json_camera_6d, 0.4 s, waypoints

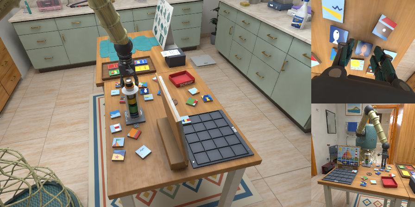R -138 -93 1090, 6 77 63, -99 12 -6, 55. Base. Camera 653, -6 -77 -63
{"arm": {"position": [-0.138, -0.093, 1.090], "rotation": [0.120, 0.624, -0.772, -0.991, 0.119, -0.058], "gripper": 0.055}, "base": [0.000, 0.000, 0.000]}

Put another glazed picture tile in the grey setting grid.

{"arm": {"position": [-0.139, -0.081, 1.101], "rotation": [0.119, 0.624, -0.773, -0.991, 0.119, -0.058], "gripper": 0.055}, "base": [0.000, 0.000, 0.000]}
